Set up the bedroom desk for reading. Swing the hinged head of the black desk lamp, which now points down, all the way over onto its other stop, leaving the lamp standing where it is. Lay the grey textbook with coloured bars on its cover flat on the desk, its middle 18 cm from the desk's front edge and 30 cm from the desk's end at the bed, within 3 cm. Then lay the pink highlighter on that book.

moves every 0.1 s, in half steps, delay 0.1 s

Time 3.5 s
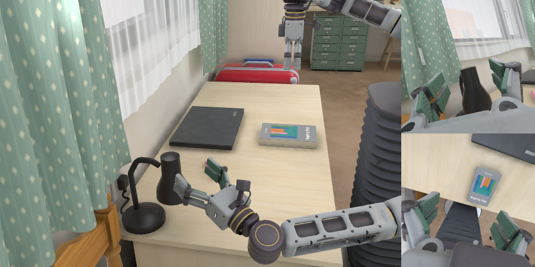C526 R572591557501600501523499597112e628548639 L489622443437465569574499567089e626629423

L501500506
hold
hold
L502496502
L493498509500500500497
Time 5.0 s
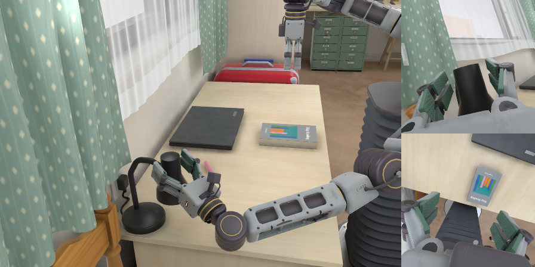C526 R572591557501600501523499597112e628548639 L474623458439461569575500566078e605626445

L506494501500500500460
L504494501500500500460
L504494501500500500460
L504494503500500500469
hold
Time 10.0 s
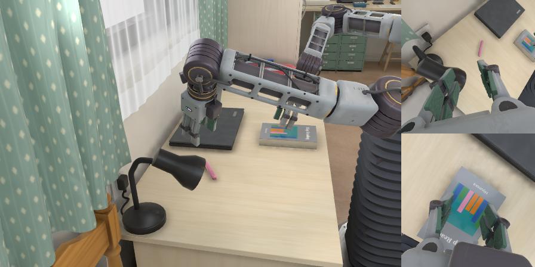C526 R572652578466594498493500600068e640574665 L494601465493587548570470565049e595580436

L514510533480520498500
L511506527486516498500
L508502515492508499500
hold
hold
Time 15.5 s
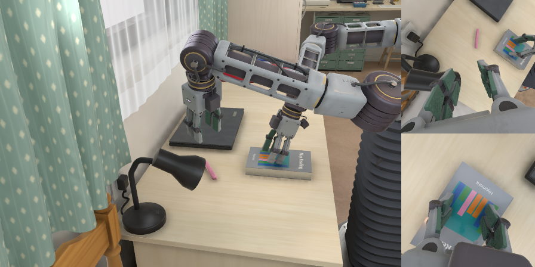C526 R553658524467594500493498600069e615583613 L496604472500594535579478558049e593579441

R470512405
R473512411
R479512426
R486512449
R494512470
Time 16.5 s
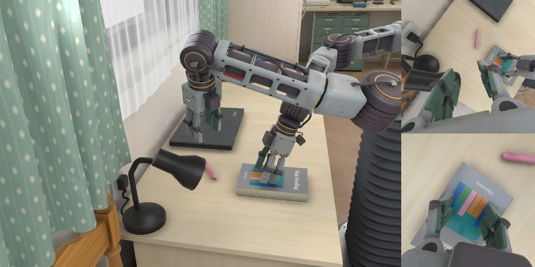C526 R543658498466594500493498600069e617587581 L496604472500594535579478558049e593579441

R501490496494500503503 L504508514494506501500
R502464500 L506518530488512499496
R504426514 L510528549482520500500
R514408529498500500503 L514536567476526501500
R521420554 L514548579476526503500
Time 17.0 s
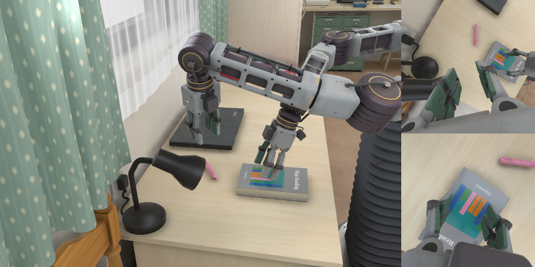C526 R543651498466594498493500600073e616583585 L497609477503596527584483552042e591580444

R527440575500500500504 L511556585480522502500
R533456587 L507560586484518504500
R536466592500500498503 L507562588488516503500
R536470594 L507564586491514505500e486516550
R536470594502500498503 L506566584491514505500e489516554
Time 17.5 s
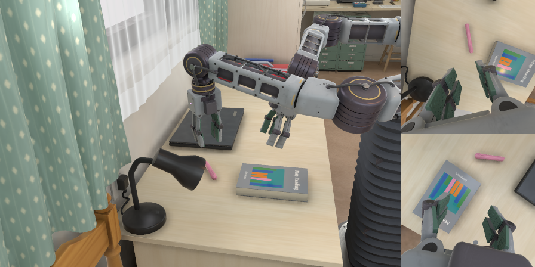C526 R551636518465594497493501600083e615573610 L499625501504600508593493536042e588586455

R536470594 L505570576493512505500
R536470592502500500503 L506578566495510505500
R534470593 L506590548494506503500
R533472587 L504590532496504502500
R527478571 L502574516
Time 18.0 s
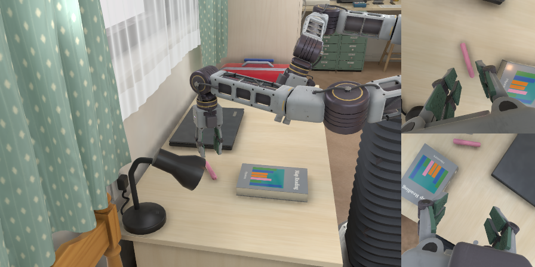C526 R560628543465594497493500600089e622568637 L500648520501600500596499527042e586593468

R521484552 L504556503
R511490527 L504526500500500502500
hold
hold
hold
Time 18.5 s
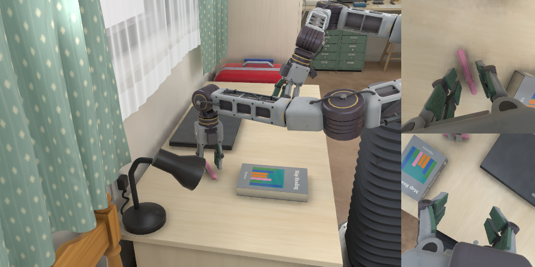C526 R565624555465594498493500600089e627567647 L500661522500600500597500526042e587599471

hold
hold
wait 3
L502498498
L502504498
L504508500
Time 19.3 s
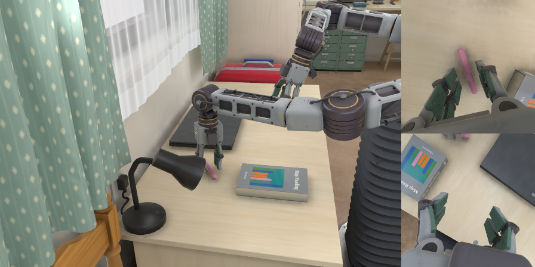C526 R565625554466594498493500600089e627567647 L499661522500600500597500526042e587599471

L504508500
L504506500
L504506500
L504506500
L504506501
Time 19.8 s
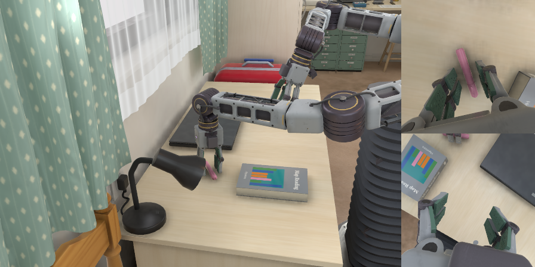C526 R565625554466594498493500600089e627567647 L499664522500600500597500526042e587600471

L502506502
L502506500
L504496500500500500497
hold
hold
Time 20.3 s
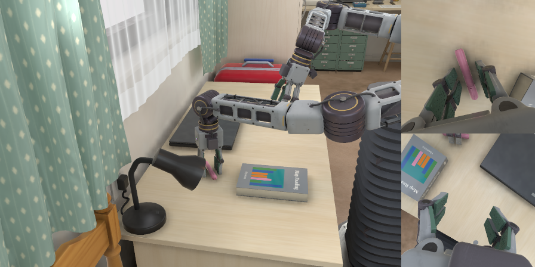C526 R565625554466594498493500600089e627567647 L500665522500600500597500526040e587601471

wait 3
L502494500500498500490
L502494500500498500461
hold
L504494501
hold
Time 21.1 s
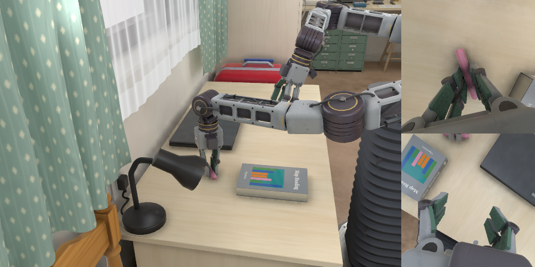C526 R565625554466594498493500600089e627567647 L499665522500600500596500526015e587601471

L504492500
L502482500
L502470500
L508456499
L512448497
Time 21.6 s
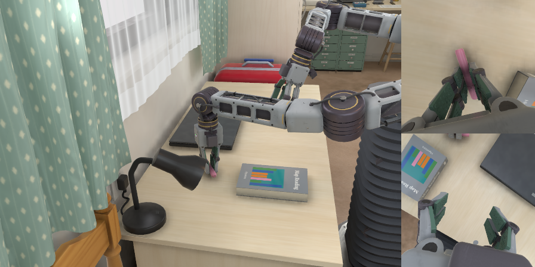C526 R565625554466594498493500600089e627567647 L499662522500600500596500526015e587600471

L518452496
L521462493
L514480496
L506492499
L502496502
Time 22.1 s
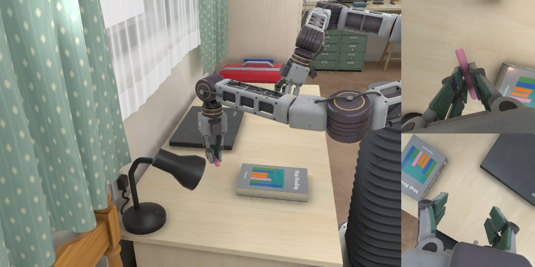C526 R565625554466594498493500600089e627567647 L503652520500600500596500526015e587597464

hold
hold
hold
L523494491
L544492482
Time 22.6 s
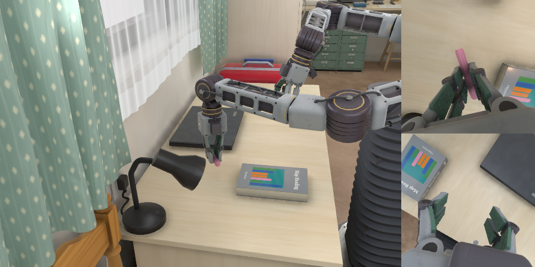C526 R565625554466594498493500600089e627567647 L503652520500600500596500526015e587597464

L559492473
L571492469e525508428
L580490466e529506426
L588488463e535506425
L592486460e541498422
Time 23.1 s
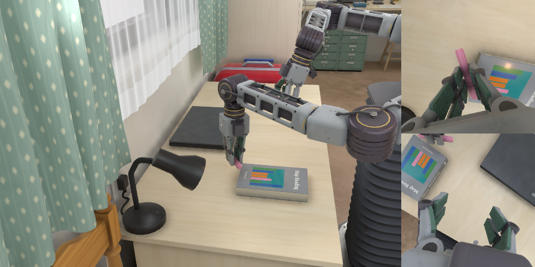C526 R565625554466594498493500600089e627567647 L521650512499600500596501526015e594600444

L594488460
L592492460
L588498463
L567514472
L536536485
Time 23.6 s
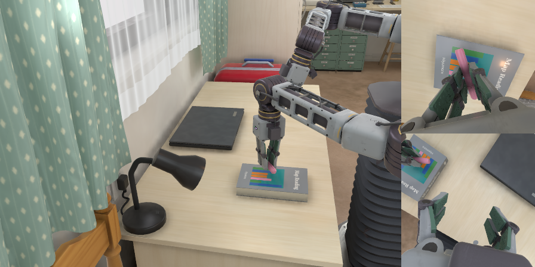C526 R565625554466594498493500600089e627567647 L545649500499600500596501526015e607599423

L516542496
L506532499
L502516500
hold
hold
